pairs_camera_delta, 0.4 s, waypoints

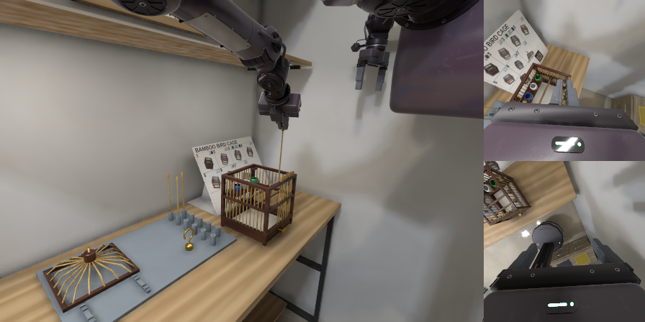R 462 -270 868, -4 96 27, 86 -11 50, 110. L 128 -112 743, 26 46 85, 93 13 -35, 7. Base. Camera 487, 4 -96 -27

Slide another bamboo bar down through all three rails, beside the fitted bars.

R: position x=+0 y=+0 z=+0 | L: position x=-5 y=+117 z=+31 rotation rx=+0.8 ry=+0.0 rz=+0.2 grip=-2 | base forward=+0 left=+0 turn_left=+0.0
